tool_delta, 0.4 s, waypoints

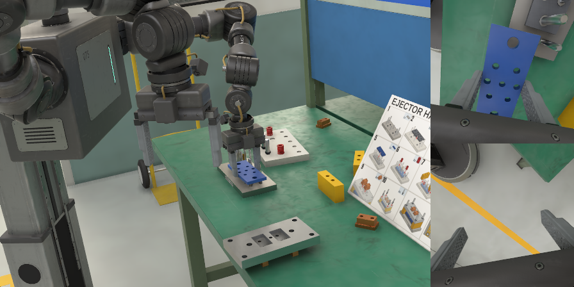R -95 347 858, 0 100 0, 96 0 -29, 110. L 14 642 1452, 0 100 0, 94 0 35, 58. Base. Camera 1568, -4 36 93, 99 11 0

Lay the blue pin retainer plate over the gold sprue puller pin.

R500500500 L621575465500501504491 B500500500
